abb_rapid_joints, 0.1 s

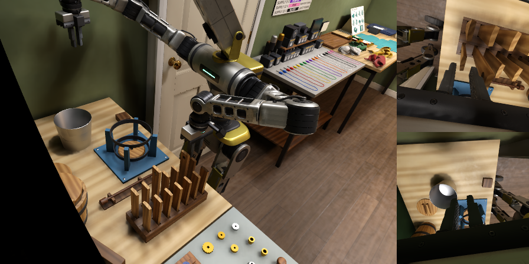R joints 128 49 -107 65 -73 111 -91, 482 -381 391, 0 0 -100, -96 -28 0, 16. L joints 130 53 -126 135 -74 73 -12, 307 192 197, 0 -1 -100, 100 10 0, 25. Torso joints 467. Base. Camera 815 708 864, -55 -56 -62, -78 61 14
T_ROB_R: MoveAbsJ [127.6,49.2,-107.4,65.5,-72.6,110.6,-90.5], vmax, fine, tool0;
T_ROB_R: g_MoveTo 16.3;
T_ROB_L: MoveAbsJ [130.3,53.1,-125.8,134.9,-74.3,72.7,-12.4], vmax, fine, tool0;
T_ROB_L: g_MoveTo 25.4;
Set_torso [466.8];
Set_base [0.0,0.0,0.0];

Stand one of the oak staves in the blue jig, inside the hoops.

T_ROB_R: MoveAbsJ [127.6,49.0,-107.4,65.2,-72.6,110.7,-90.6], vmax, fine, tool0;
T_ROB_L: MoveAbsJ [127.0,53.6,-124.9,135.1,-77.2,72.5,-11.4], vmax, fine, tool0;
Set_base [0.2,0.0,0.0];
